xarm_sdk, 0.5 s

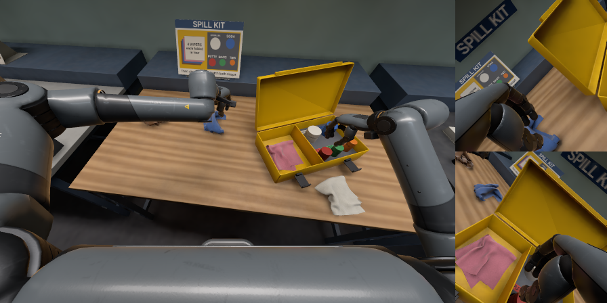R 487 -397 222, 0 -1 -100, 96 28 -1, 23, tips 17 27 124, 25 66 124, 6 67 124, -13 40 66. L 624 18 241, 12 -1 -99, -94 32 -12, 23, tips 17 -27 124, 25 -66 125, 6 -67 125, -13 -40 67. Base. Head 0 55. Camera 122 0 661, 57 0 -82, 0 -100 0
right.set_servo_cartesian([487.1, -397.1, 222.4, -179.6, 0.3, 106.5])
right.set_gripper_position(205)
right.move_thumb(16.9, 26.7, 123.6)
right.move_index(25.3, 66.2, 124.3)
right.move_middle(5.6, 66.5, 124.4)
right.move_ring(-13.1, 40.1, 66.4)
left.set_servo_cartesian([624.5, 18.4, 240.9, -173.3, 1.8, -108.7])
left.set_gripper_position(204)
left.move_thumb(17.1, -26.9, 123.9)
left.move_index(25.3, -66.2, 124.6)
left.move_middle(5.6, -66.7, 124.9)
left.move_ring(-13.1, -40.2, 66.6)
base.move(0.0, 0.0, 0.0)
head.move(0.1, 55.1)

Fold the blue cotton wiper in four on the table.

right.set_servo_cartesian([486.9, -397.0, 222.0, -179.6, 0.3, 106.5])
right.set_gripper_position(208)
right.move_thumb(16.8, 26.2, 123.8)
right.move_index(25.4, 66.1, 124.3)
right.move_middle(5.6, 66.7, 124.3)
right.move_ring(-13.5, 40.6, 66.0)
left.set_servo_cartesian([730.3, 61.9, 206.8, -170.7, -0.5, -90.7])
left.set_gripper_position(202)
left.move_thumb(17.2, -27.6, 123.5)
left.move_index(25.3, -66.5, 124.9)
left.move_middle(5.6, -65.8, 124.7)
left.move_ring(-13.1, -40.1, 67.0)
